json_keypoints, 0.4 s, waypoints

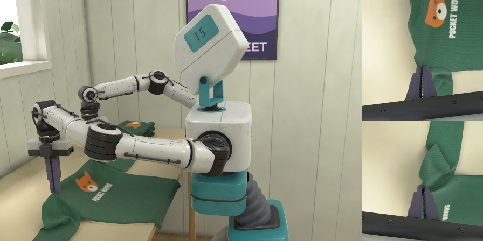R 554 -68 888, 0 -1 -100, -99 10 0, 5. L 557 228 889, 0 0 -100, -99 -12 0, 4. Base. Camera -41 1192 1379, 18 -95 -25, -98 -18 -2
{"right": {"points": [555.0, -67.3, 1008.1, 566.8, -69.5, 888.1, 542.1, -66.9, 888.1]}, "left": {"points": [556.8, 228.0, 1009.0, 545.1, 226.9, 889.0, 568.5, 229.6, 889.0]}, "base": [0.0, 0.0, 0.000]}

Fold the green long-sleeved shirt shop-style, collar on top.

{"right": {"points": [546.1, -66.7, 1053.2, 558.9, -68.7, 933.1, 532.6, -66.5, 933.2]}, "left": {"points": [548.1, 227.4, 1053.6, 537.8, 227.3, 933.6, 558.5, 229.0, 933.7]}}
